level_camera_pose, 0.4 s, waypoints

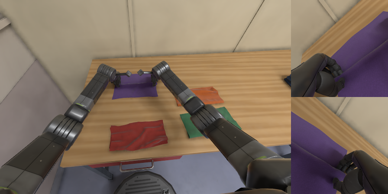R 56 575 587, 0 100 1, -6 -1 100, 26, tips 16 33 122, 20 71 124, 4 76 124, -12 75 121, -27 77 110. L -173 575 569, -1 100 1, 5 1 -100, 7, tips 17 -41 120, 20 -62 124, 4 -66 124, -12 -65 122, -28 -67 109. Base. Head -6 49. Camera 1389, 0 77 63, 100 0 0
R514644397500600501494499600026t500500500i500500500m500500500r500500500l500500500 L457644392499600501505501400007t500500500i500500500m500500500r500500500l500500500 B500500500 E500500

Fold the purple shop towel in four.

R514645396500600501495499600042t499484502i500506501m500502501r500502500l500502500 L456645392500600501505501400022t498514503i501495501m500498501r500498500l500497500 B499500500
